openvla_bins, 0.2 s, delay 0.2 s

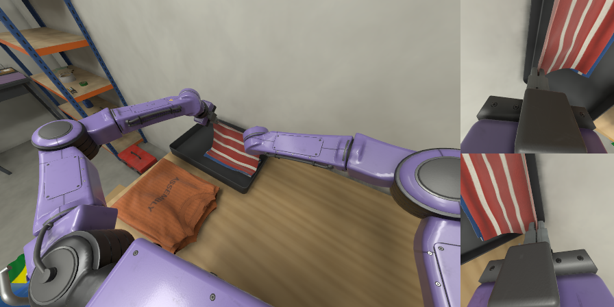R 116 -61 664, 17 -12 98, 36 -91 -18, 6. L -72 -157 734, 35 11 93, -41 91 4, 2. Base. Head 22 48. Camera 1445, 0 -67 -74

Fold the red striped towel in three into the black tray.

134 128 141 129 128 128 13 134 128 141 128 128 128 0 128 128 128 128 128
